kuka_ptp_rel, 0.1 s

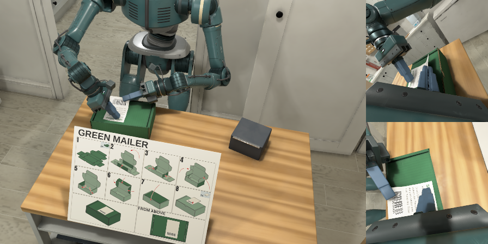R joints 61 14 -47 70 75 -90 -52, 550 -13 963, -4 53 -85, 100 8 0, 0. L joints 17 20 -24 112 69 -55 -94, 463 -1 972, 37 -89 -29, -61 0 -79, 0. Torso joints 414. Base. Camera 1468 366 1895, -71 -10 -70, -19 98 5

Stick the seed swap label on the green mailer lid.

R: PTP_REL {A1 0.01, A2 -0.01, A3 0.00, A4 -0.06, A5 0.01, A6 0.00, A7 -0.03}
R: GRIP(0.2)
L: PTP_REL {A1 0.35, A2 0.01, A3 0.08, A4 -0.02, A5 -0.01, A6 -0.14, A7 0.24}
L: GRIP(16.4)
